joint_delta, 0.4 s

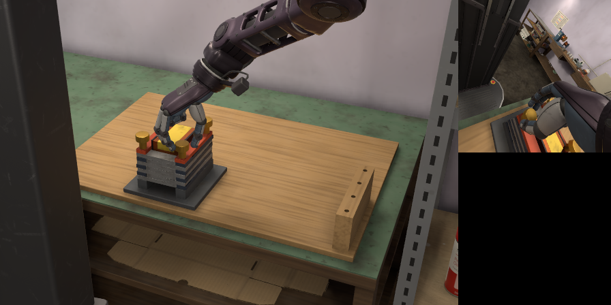R joints 44 43 -91 87 99 -47 -88, 332 -110 137, 0 0 -100, -41 91 0, 26, tips 18 19 104, 21 57 105, 8 58 105, -9 36 47, -19 35 43. Torso joints 932. Base. Camera -607 -414 700, 84 19 -51, 23 -97 1

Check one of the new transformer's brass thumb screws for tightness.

R527517484538500500527510t495495500i499506501m498506500r500498505l501498504 B500500500
